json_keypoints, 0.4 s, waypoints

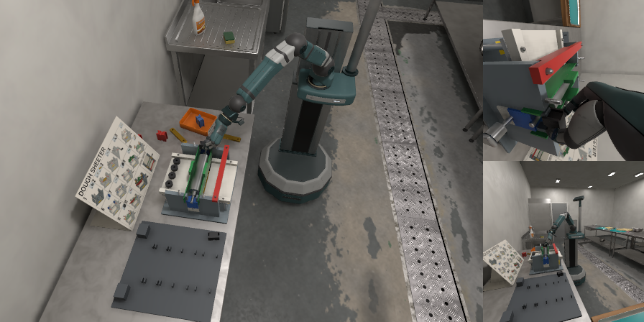R 615 -501 184, 2 -68 -73, 100 3 0, 11, tips 15 28 124, 15 63 125, 7 44 63. Base. Camera 1497 -209 1305, -59 -8 -80, -17 99 2
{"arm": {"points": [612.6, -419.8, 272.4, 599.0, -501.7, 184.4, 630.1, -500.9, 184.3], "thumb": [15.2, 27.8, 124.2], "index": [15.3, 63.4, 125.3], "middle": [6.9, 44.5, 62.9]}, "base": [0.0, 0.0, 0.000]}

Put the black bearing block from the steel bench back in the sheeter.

{"arm": {"points": [612.9, -418.6, 257.2, 604.9, -500.3, 169.2, 624.9, -499.7, 169.1], "thumb": [16.2, 38.8, 121.5], "index": [16.7, 54.0, 122.5], "middle": [6.8, 44.6, 63.0]}}
